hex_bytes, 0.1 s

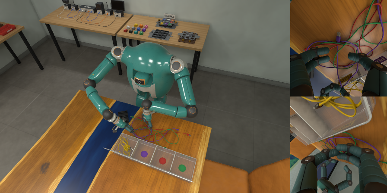R -143 1187 706, 66 73 -14, -41 51 76, 0, tips 0 -7 130, 12 3 131, -12 3 131. L -30 1190 771, 0 100 0, 39 0 -92, 41, tips 0 30 130, 12 -29 130, -12 -29 131. Base. Camera 2017, -3 75 66, 100 4 0

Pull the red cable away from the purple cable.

800800800800800800FFF80080080080080080080080080080180082C7ED7F87FEAB9800800800800800800800800800800800800
